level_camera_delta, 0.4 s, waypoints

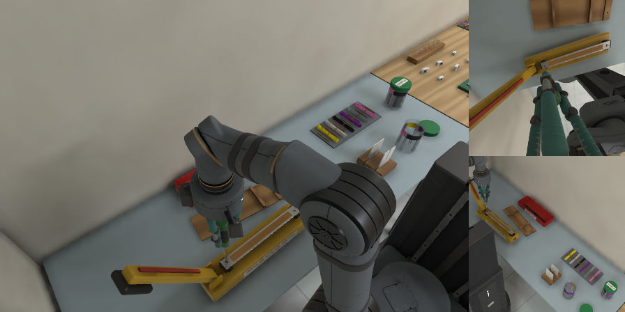R -51 698 380, 0 100 0, 43 0 90, 31. Base. Camera 924, -3 75 66, 100 4 0

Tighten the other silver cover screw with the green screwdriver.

R502502500500607500489 B499500500
